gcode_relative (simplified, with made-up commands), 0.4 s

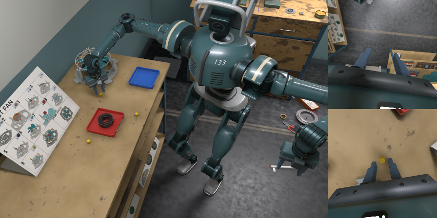R 377 -504 39, 0 0 -100, 99 -16 0, 32. L 266 484 196, 0 0 -100, -31 95 0, 60. Base. Camera 907 467 1065, -49 -45 -75, -66 75 -2

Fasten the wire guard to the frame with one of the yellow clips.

T1 G91 G1 X-0.3 Y0.3 Z-20.4 A0.1 B0.5 C0.0 S25.6
